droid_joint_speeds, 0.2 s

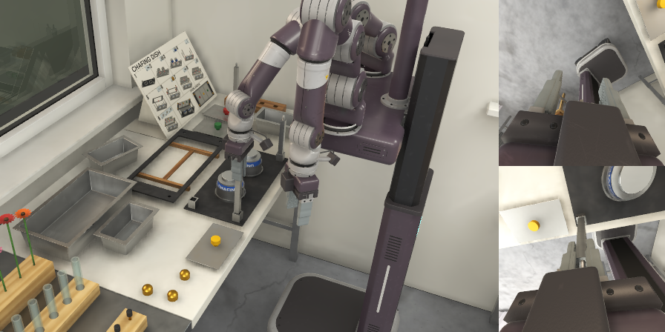R joints -60 54 26 57 1 43 60, 309 247 957, -1 0 -100, 0 -100 0, 16. L joints 86 26 12 143 -10 -1 -35, 78 418 1020, 0 0 -100, 66 -75 0, 60. Torso joints 846. Base. Camera -205 1460 1861, 31 -77 -55, -92 -39 4

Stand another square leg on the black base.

[-0.02, -0.02, 0.01, 0.02, 0.00, 0.00, 0.02, 0.90, 0.00, 0.00, 0.00, 0.00, 0.00, 0.00, 0.00, 0.36, 0.000, 0.000, 0.000, 0.00]
